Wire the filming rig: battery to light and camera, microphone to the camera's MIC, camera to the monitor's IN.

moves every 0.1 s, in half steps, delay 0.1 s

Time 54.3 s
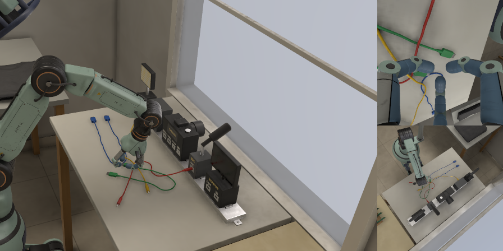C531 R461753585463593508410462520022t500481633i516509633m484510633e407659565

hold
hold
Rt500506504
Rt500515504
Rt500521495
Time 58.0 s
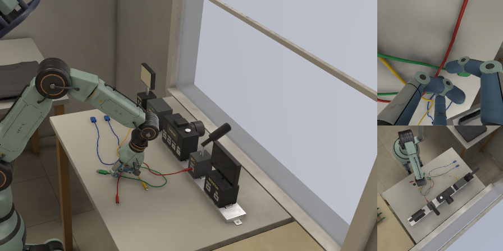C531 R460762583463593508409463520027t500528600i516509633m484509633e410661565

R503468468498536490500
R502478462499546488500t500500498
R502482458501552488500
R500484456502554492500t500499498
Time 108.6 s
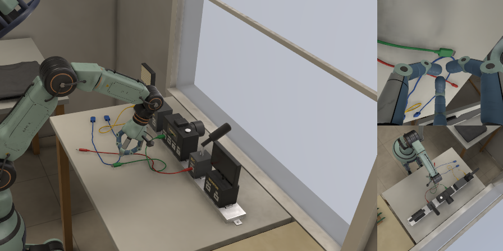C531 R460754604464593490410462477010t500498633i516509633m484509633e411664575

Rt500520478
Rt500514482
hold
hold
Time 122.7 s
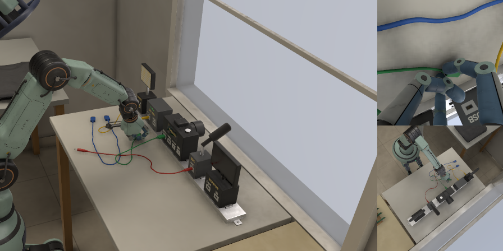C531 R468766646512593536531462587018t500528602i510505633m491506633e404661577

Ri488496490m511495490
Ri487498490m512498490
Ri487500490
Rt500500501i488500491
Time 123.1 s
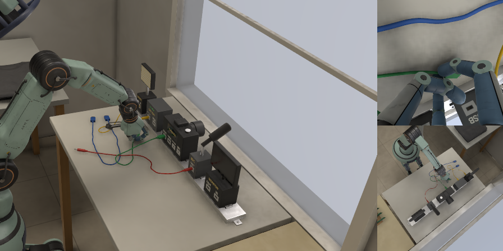C531 R468766646512593536531462587014t500528600i508500628m492500628e404661578

Rt500500502i488500492
hold
hold
R500486500
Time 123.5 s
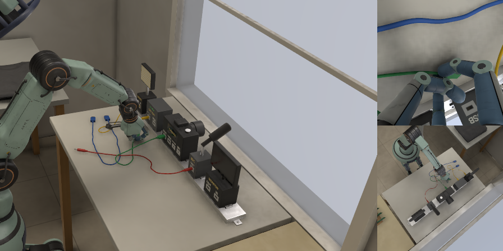C531 R468766646512593536531462587014t500528602i508500628m492500628e404661578

R500472500
R498456504498510498500
R498448508496522496500
R495458512496536496500
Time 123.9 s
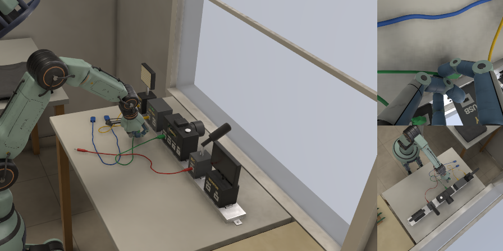C531 R468760646513593535533463587014t500528602i508500628m492500628e402659576

R493476514496548494500
R493490516496552494500
R493492518498554494500
R495496520496554492500
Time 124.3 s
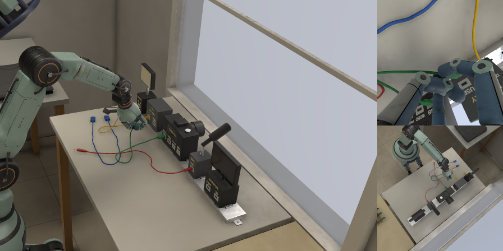C531 R467754648527593525558463573014t500528602i508500628m492500628e397657576

R497500520496552492500
R507514522496548492500
R517526523498538492500
R519530519500522496500
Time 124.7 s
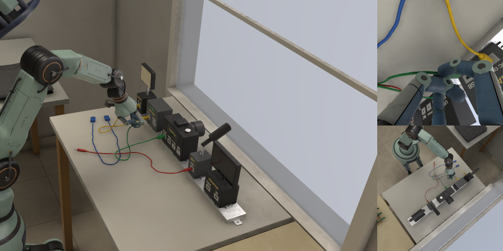C531 R467754652540591510579461548014t500528602i508500628m492500628e398659582

R518524511
R510514504500502500500
R504506500
hold
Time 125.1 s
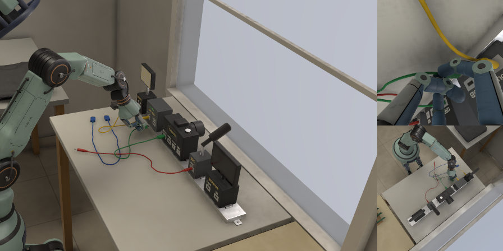C531 R471759655542590506582459540014t500528602i508500628m492500628e401663588

hold
R506490498502500500500
R514482499504502502500
R520480501506504504500
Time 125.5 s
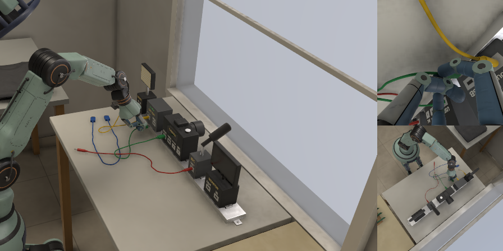C531 R472758655542590506582459539014t500528602i508500628m492500628e401663588

R522484503506502504500
R520490505504500500500
R518496507502500496500
R518500511504502492500
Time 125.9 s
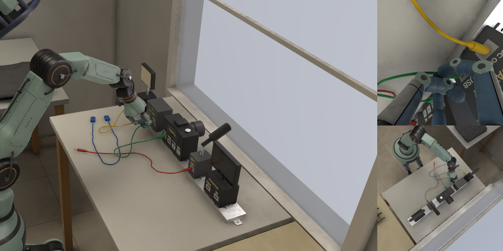C531 R476755655541591509583459537014t500528602i508500628m492500628e403664587

R518500511509500486500
R520498511511500482500
R520498511509500482500
R521500513509500484500
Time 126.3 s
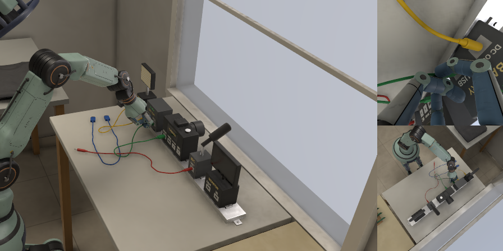C531 R479755657550586513579449534015t500528602i507495624m491496625e402663587

R521500513509500486500i490506497
Rt500500498i489506496
R512500507502498496500i489507497
R504500502i493504499m508503498
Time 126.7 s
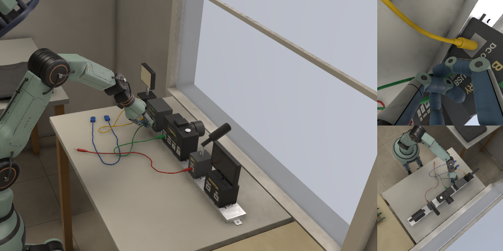C531 R481755658556581517575442531017t500528601i507493622m491494623e402663587

R496500498
R490500494
R486500491t500500501
Rm508500495
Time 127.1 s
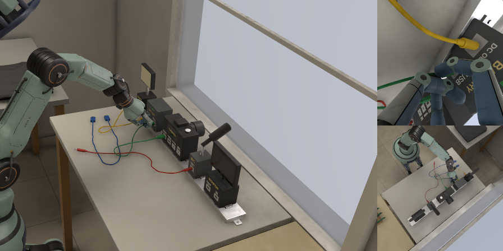C531 R479755657557581518574441532015t500528600i508497626m492497626e401662585

Rt500500502i491500495m508499494
Rm508499494
Ri491500495m509500495
R496496498t500490512i502508506m496505506
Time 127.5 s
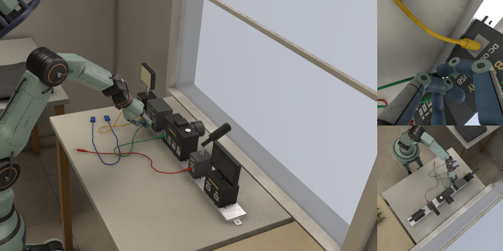C531 R479755657556581517574441532014t500528602i508499627m492499627e400661585

R496486498t500463528i510513507m489510507
R496474496t500458527i511514506m488512506
R493462488498498506500i510512504m492510503
R487454477497494514500t500477508i504506502m499503500
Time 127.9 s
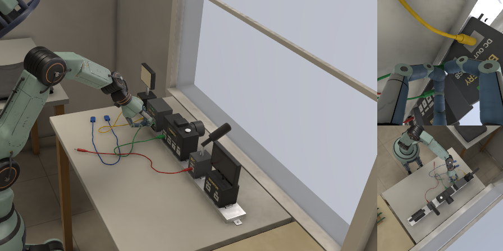C531 R478751656556581517575442532014t500493629i517510633m483509634e399660584

R482456461495488520500t500491503i499499499
R478466451495486526500t500497501i497497498m502498499
R482478459495488524500i497497498
R487486473497492516500i498498499
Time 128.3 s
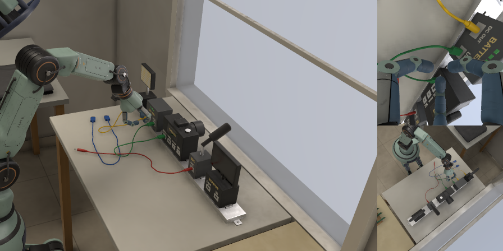C531 R473743648541589519580455540024t500481633i517511633m483510633e395656576

R495492488
hold
hold
hold
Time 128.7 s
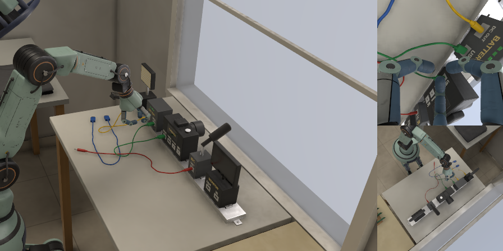C531 R472742645536591519581459542022t500481633i516510632m483510633e394655573

R492500496496490500500
R484500491494478502500
R477500487490464502500
R471500481488454499500
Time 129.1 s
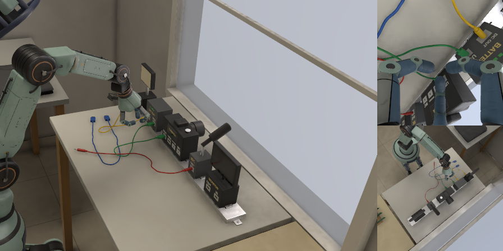C531 R469742644533592520576461552022t500481633i516510632m483510633e394655573

R467498479488448499500
R465498478488446501500
R467500481490446502500
R467500481490448500500
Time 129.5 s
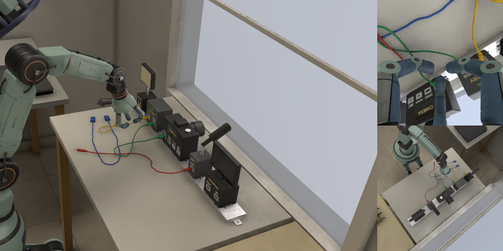C531 R462742640525594523549467581022t500481633i516510632m484510633e390652568

R465500478490446500500
R465502478492446500500
R467500481492446500500
R467502481492446502500
